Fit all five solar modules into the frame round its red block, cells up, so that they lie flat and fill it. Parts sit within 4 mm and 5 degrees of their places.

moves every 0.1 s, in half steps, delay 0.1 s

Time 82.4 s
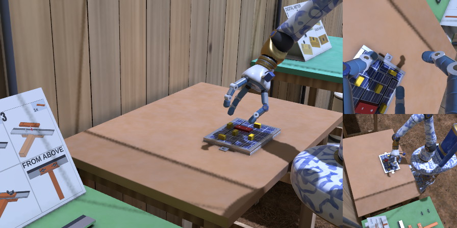C521 R548617570448576462419469549084t500450646i543525647m457525647e631515559

done
